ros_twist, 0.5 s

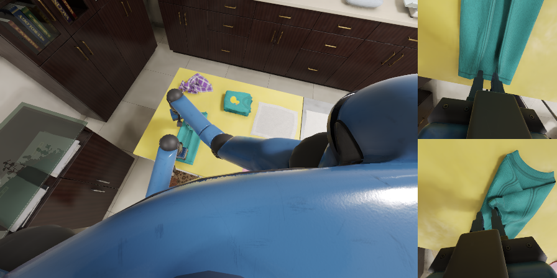R 561 -18 867, -1 -1 -100, -2 -100 1, 20. L 368 45 860, 7 -5 -100, -54 -84 1, 21. Base. Camera 87 -19 1647, 38 -13 -91, -31 -95 0

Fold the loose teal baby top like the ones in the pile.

right_twist: {linear: {x: -0.001, y: 0.003, z: 0.057}, angular: {x: 0.00, y: 0.00, z: 0.00}}
right_gripper: {position: 0.020}
left_twist: {linear: {x: 0.004, y: 0.002, z: 0.061}, angular: {x: 0.00, y: 0.00, z: 0.00}}
left_gripper: {position: 0.021}
cmd_vel: {linear: {x: 0.000, y: 0.000}, angular: {z: 0.000}}
